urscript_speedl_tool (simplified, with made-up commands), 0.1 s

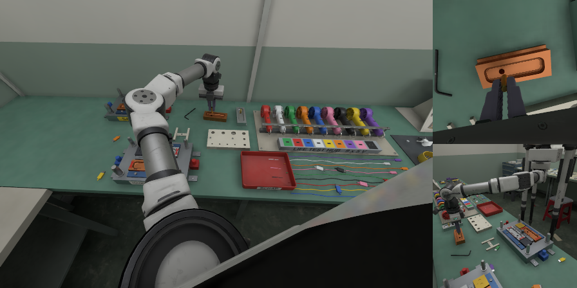R -23 523 641, 0 100 0, 99 0 -15, 8. Base. Head -22 52. Camera 592, 0 79 62, 100 0 0

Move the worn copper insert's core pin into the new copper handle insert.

speedl(in_tool([0.007, -0.026, 0.031, 0.00, 0.00, 0.04]), a=5)
rq_move(254)
set_base([0.000, 0.000, 0.00])
set_head([0.00, 0.00])
